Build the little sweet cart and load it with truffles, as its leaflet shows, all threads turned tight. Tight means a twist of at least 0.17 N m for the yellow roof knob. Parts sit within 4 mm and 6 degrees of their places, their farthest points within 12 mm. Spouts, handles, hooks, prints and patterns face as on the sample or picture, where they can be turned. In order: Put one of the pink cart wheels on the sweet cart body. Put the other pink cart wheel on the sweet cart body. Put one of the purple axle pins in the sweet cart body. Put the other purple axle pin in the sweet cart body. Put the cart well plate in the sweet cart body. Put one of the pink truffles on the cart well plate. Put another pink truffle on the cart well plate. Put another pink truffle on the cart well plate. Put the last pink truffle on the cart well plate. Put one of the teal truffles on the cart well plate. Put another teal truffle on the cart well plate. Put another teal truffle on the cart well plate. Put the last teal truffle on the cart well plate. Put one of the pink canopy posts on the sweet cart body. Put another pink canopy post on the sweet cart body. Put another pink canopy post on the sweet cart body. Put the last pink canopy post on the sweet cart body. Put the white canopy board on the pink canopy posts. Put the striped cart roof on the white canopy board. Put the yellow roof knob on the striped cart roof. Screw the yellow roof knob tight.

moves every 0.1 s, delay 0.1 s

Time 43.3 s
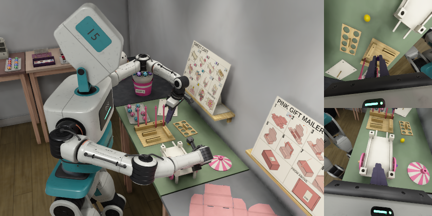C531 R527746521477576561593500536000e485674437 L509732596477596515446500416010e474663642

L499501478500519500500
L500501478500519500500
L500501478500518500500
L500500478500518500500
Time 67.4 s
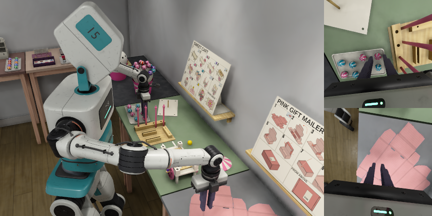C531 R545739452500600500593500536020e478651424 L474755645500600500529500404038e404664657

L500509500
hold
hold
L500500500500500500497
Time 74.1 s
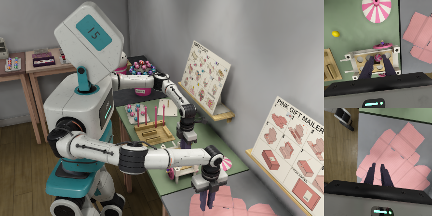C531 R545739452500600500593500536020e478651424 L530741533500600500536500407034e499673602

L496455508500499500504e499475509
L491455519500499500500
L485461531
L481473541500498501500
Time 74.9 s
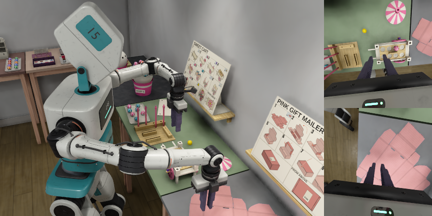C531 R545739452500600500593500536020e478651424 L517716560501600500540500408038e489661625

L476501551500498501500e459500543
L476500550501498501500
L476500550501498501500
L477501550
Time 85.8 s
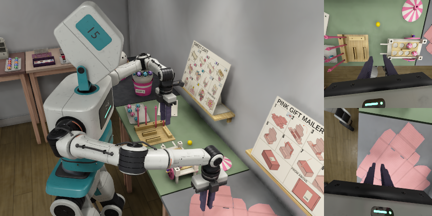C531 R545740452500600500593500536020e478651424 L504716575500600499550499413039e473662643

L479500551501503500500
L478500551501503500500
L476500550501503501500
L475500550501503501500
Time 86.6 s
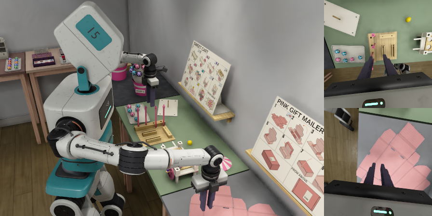C531 R545739452500600500593500536020e478651424 L484716619501600499542499409039e421664660

L471500548501503500500e451502490
L471501547501503500500e454495486
L471501547501503501500e460493486
L471500547501503501500e466487485
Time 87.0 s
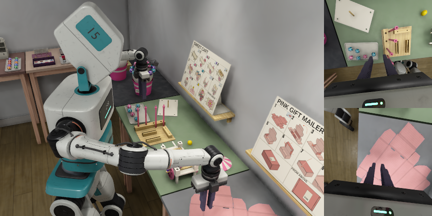C531 R545739452500600500593500536020e478651424 L471717641500600499538499408039e398664655

L471503547501503500500e468489484
L471508546501503500500e475495486
L473516544501503500500e482502489
L476524541501503500500e487505492
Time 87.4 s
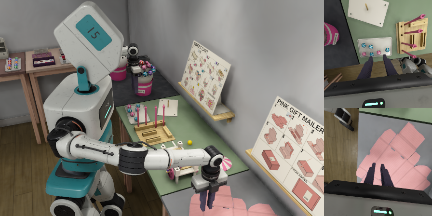C531 R545740452500600500593500536020e478651424 L458718661500600499534499406039e384661649

L479535534501503500500
L484543527501502500500
L490548518501502500500
Re500501500 L494549510e502511501
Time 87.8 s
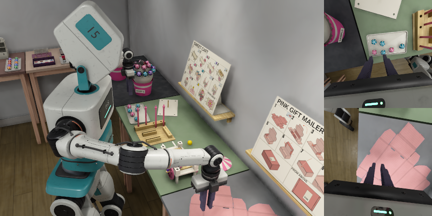C531 R545739452500600500593500536020e478651424 L448733677500600499530499405039e380663646

L497539504501501500500e502511501
L500526501
L501513500
L500504500
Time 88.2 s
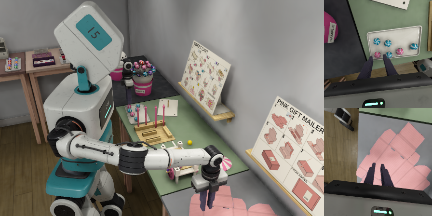C531 R545739453500600500593500536020e478651424 L447750680500600500529500404039e381667647

hold
L500500500
L500501500
L500508501
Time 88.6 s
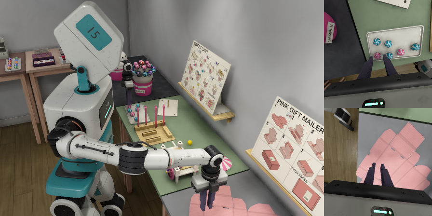C531 R545739452500600500593500536020e478651424 L447751680500600500529500404039e381667647

L500516502
L500518502
L500516501
L500509500
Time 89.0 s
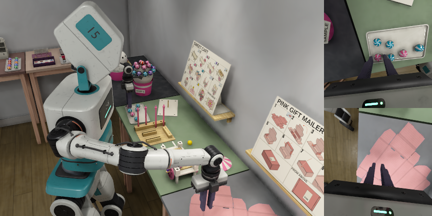C531 R545739452500600500593500536020e478651424 L447757681500600500529500404039e383668648

hold
hold
L500500500500500500497
hold
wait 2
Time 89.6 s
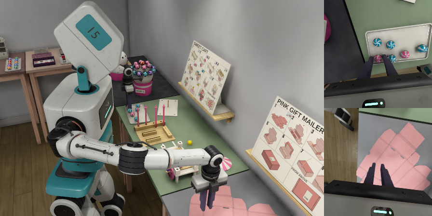C531 R545739452500600500593500536020e478651424 L447760681500600500529500404039e383668648

hold
L500499500500500500497
hold
L500500500500500500497
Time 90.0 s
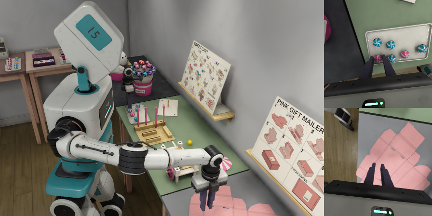C531 R545739452500600500593500536020e478651424 L447759681500600500529500404033e383668648

hold
hold
L500499500
L500493500
L500483500e495498497
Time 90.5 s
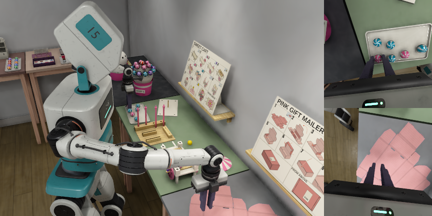C531 R545739452500600500593500536020e478651424 L447759681500600500529500404030e383668648

L500468498e495495497
L502456496e493491496
Re500500500 L504450492e495489497
Re500500500 L506448487e498489498
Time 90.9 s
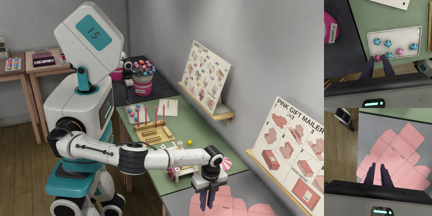C531 R545739452500600500593500536020e478651424 L447746680500600500529500404030e381666646

L509450480e499491499
L513455473499499500500
L517462465
L519470459499499501500
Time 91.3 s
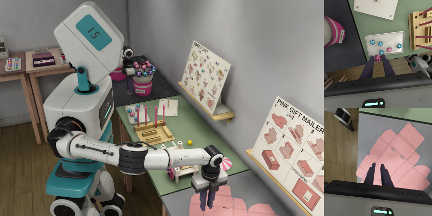C531 R545739452500600500593500536020e478651424 L451724671501600500529500404030e380661646

L521478455
L524485453500499500500
L524492451e522489511
L524496450499499500500
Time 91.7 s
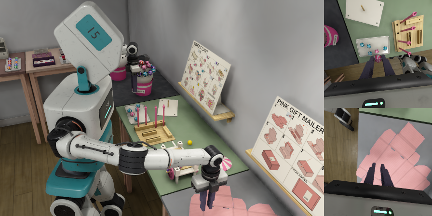C531 R545739452500600500593500536020e478651424 L460713652500600501531501405030e386658650

L524499449
L525500449
L525501450
L525501450499499500500
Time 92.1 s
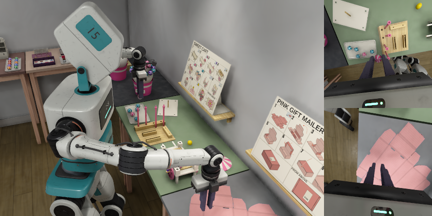C531 R545739452500600500593500536020e478651424 L471712630500600501531501405030e402656656

L524500450
L524500450
L524500450499499499500
L524500450e572516487
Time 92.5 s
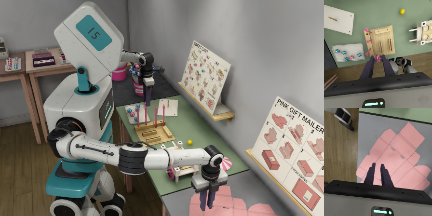C531 R545739452500600500593500536020e478651424 L481712608500600501532501405030e431661660

L525500450499499500500e570511479
L525500450
L524500450
L524500449499499499500e552497464
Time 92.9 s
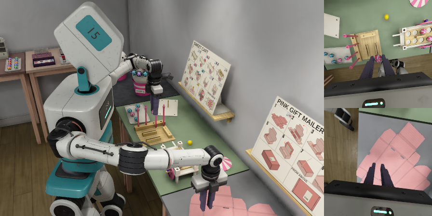C531 R545740452500600500593500536020e478652424 L492712585499600501534501406030e462667650

L524500449e545488463
Re500500500 L524500450e539484462
L524502450499499500500e535487458
L524505451
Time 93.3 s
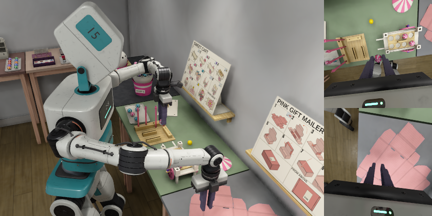C531 R545739452500600500593500536020e478651424 L503713563500600501535501406030e483664633

L523514454
L520525459499500499500
L515538470
L510544481499500499500
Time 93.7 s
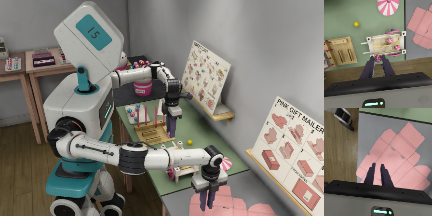C531 R545740452500600500593500536020e478651424 L512719543499600501536501407030e495664614

L505539491
L501528497
L500514500
hold
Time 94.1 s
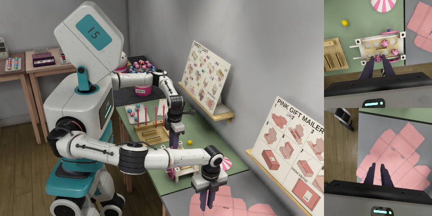C531 R545739453500600500593500536020e478651424 L515735537500600501536501407030e497672610

L500500501
hold
L500500500
hold
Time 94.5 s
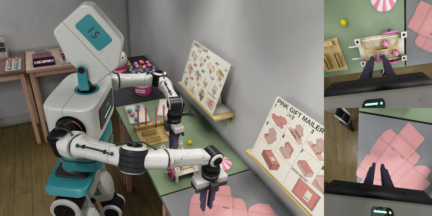C531 R545739452500600500593500536020e478651424 L515736538500600500536500407030e496673610

L500504500
L501510500
L501514500
L500516500
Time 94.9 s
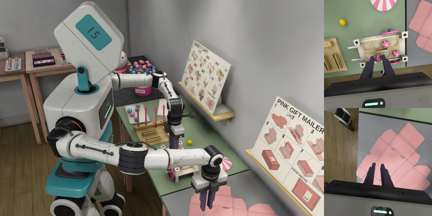C531 R545739452500600500593500536020e478651424 L515739538500600500536500407030e496674610

L500514500e499503502
L500511500
L500507500500499500505
hold
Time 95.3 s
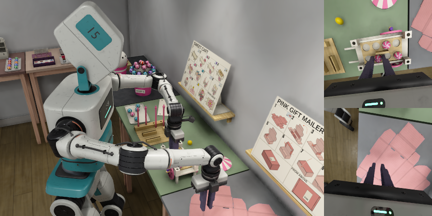C531 R545739452500600500593500536020e478651424 L515744538500600500536500407030e496676610

hold
hold
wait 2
L500489501
L500475501
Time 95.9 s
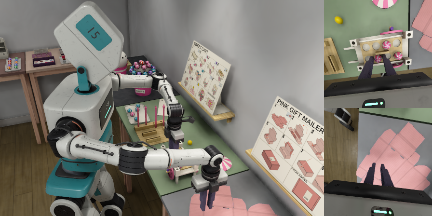C531 R545739452500600500593500536020e478651424 L515744538500600500537500407035e496677610

L498463503500499500500
L496456507500496501504
L491456517499494501500
L486461528499492502500
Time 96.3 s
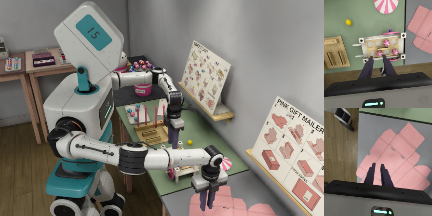C531 R545739452500600500593500536020e478651424 L514727540500600499540500408035e496670612

L481472537499491502500e482486535
L477484543499490502500e474491542
L475493547499490503500
L475499548499490503500
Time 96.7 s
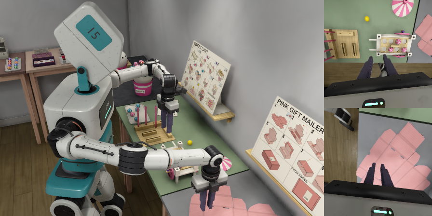C531 R545739452500600500593500536020e478651424 L505716557498600497553499415039e488664627

L475501548499490503500
L475501548499490503500
L475501548499490502500
L475501547500490502500
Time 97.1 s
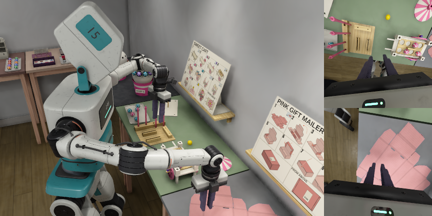C531 R545739452500600500593500536020e478651424 L494716578495600494565498424039e468665646

L475500547500490503500
L475500547499490503500
L475500547499491502500
L475500547499491502500
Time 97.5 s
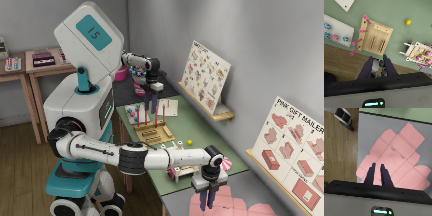C531 R545739452500600500593500536020e478651424 L483716599494599491576499435039e440663658

L476500547499490502500e437497501
L476501548499490502500e442499495
L476500548499490501500e446501491
L476500547499490501500
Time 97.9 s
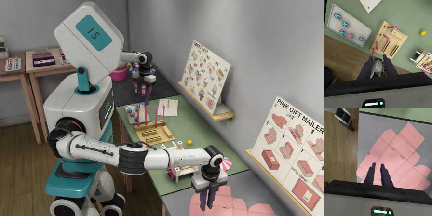C531 R545739452500600500593500536020e478651424 L472717621493599487585499447039e412662659

L476504546499490502500
L476509546499490502500
L478518544499490501500
L480527539499490501500e480503490
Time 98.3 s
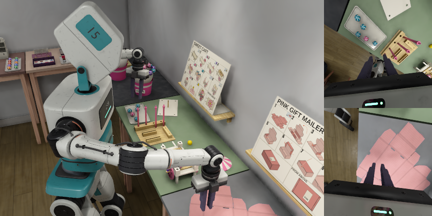C531 R545739452500600500593500536020e478651424 L462719641494598483592499461039e393661653

L484536532499491501500e486506493
L488543524499493501500e492503496
Re500500500 L492547516500494501500e499504499
L496546509501495501500e502506502
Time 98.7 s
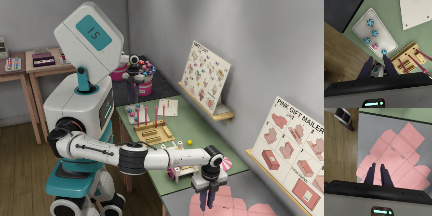C531 R545739452500600500593500536020e478651424 L455737654495598480596500473039e386662650

L499537504
L500526502500499500500
L500513501
L500503500
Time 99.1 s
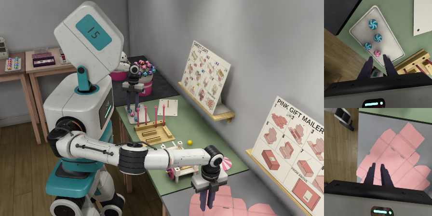C531 R545739452500600500593500536020e478651424 L454751656494598479597501477039e388664651

hold
hold
L499508499
L498516499
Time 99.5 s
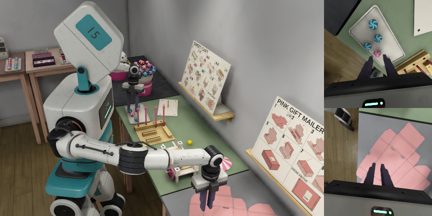C531 R545739452500600500593500536020e478651424 L454752656495598479597500477039e388664651

L499518500
L500516500
L500509500
hold
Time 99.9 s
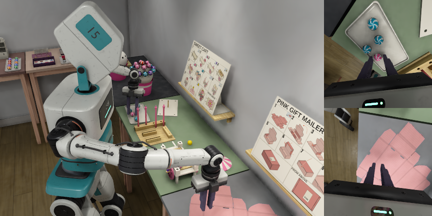C531 R545739452500600500593500536020e478651424 L454759655494598479597501477039e390665652

L500500500
L500500500500500499497
hold
hold
hold
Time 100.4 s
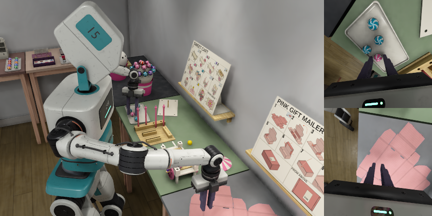C531 R545739452500600500593500536020e478651424 L454759656496598479597500477039e389665652

L500500500500500501496
hold
hold
L500500500500500500497
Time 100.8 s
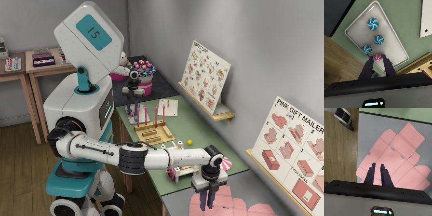C531 R545739452500600500593500536020e478651424 L454759655495598479597500477035e390665652

hold
L500500500500500499497
hold
hold
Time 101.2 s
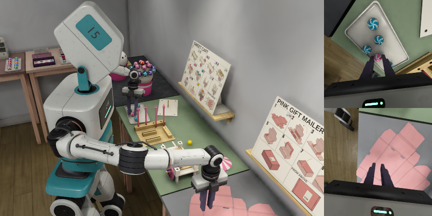C531 R545739452500600500593500536020e478651424 L454759656495598479597500477030e390665652

L500499499
L500492500e498501499
L500483500500500501496e495500498
L501469499500501500509e493497497
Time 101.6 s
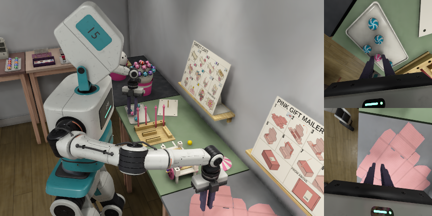C531 R545740452500600500593500536020e478651424 L454757656495598480597500477029e389665651

Re500499500 L502457497500502500497e493494496
Re500500500 L503451494500503500500e496493497
L505449491500504501500e499495499
L509450485500505501500
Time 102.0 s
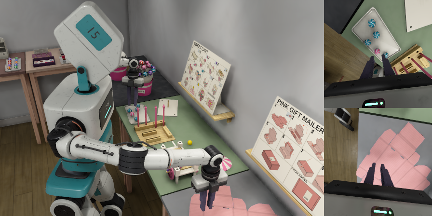C531 R545740452500600500593500536020e478651424 L455738654495598480596500474028e386663650

L514454479499505500497
L514467479499505500500
L508486488499503501497
L502497497
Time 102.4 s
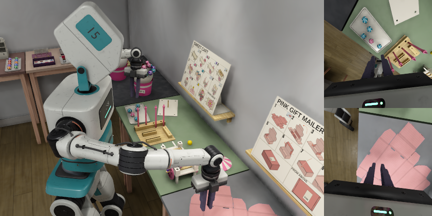C531 R545739452500600500593500536020e478651424 L460721646493598481594500466020e389661651

L500500500500500500497
hold
L500500500500500500497
hold
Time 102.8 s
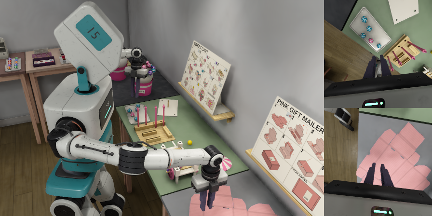C531 R545739452500600500593500536020e478651424 L460720646493598481594500466014e390661652

L500500500500500500497
hold
L500500500500500500497
hold
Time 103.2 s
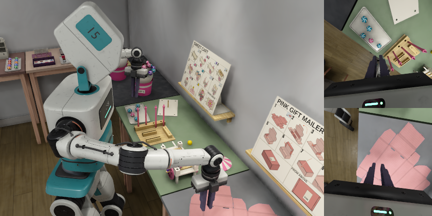C531 R545739452500600500593500536020e478651424 L460720646493598481594500466006e390661652

L500500500500500500533
L499507502501499499500
L497516506503498499500
L494529511506497498500
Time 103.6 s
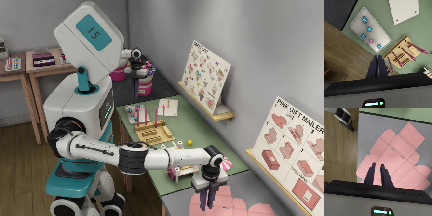C531 R545739452500600500593500536020e478651424 L460723646494598482595500467006e389661651

L491540516509496497500e483503491
L490546518510495497500
L490547518510494497500
L493539513508496498500
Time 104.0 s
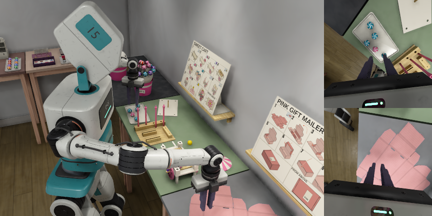C531 R545739452500600500593500536020e478651424 L456741653498600494597500474039e384661648

L497528506504498499500e499503500
L499516502e501505501
L500506501
hold
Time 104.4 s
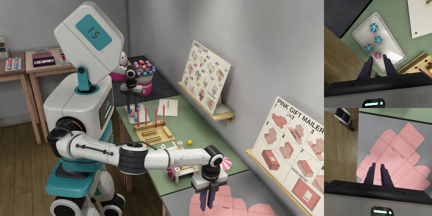C531 R545739452500600500593500536020e478651424 L454752656499600500597500477039e383662648

hold
L500508500
L500516500501500499500
L500518500
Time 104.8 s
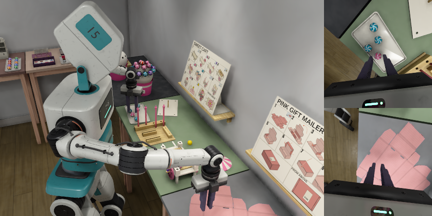C531 R545739452500600500593500536020e478651424 L454754656500600500597500477039e384662648

L500515500
L500508500
hold
L500500500
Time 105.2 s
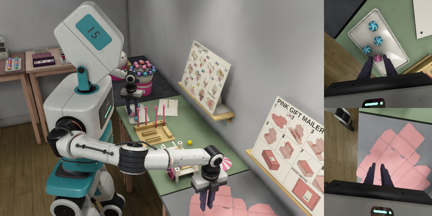C531 R545739452500600500593500536020e478651424 L454759656500600501597500477039e385663649

L500500500500500500497
L500500500500500500496
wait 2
L500500500500500500497
hold
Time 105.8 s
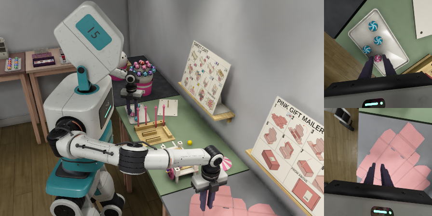C531 R545739452500600500593500536020e478651424 L454759656501600501597500477035e385663649

L500500500500500500497
hold
L500499500
L500492500
L500483500e493499496
